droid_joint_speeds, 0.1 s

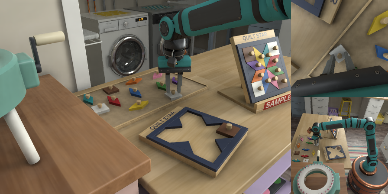R joints -3 19 89 0 72 30, 832 38 39, 0 0 -100, 46 89 0, 29. Base. Camera 185 498 418, 78 -41 -46, -48 -88 -3

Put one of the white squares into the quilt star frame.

[0.00, -0.04, 0.08, 0.00, -0.14, 0.00, 0.74, 0.000, 0.000, 0.00]
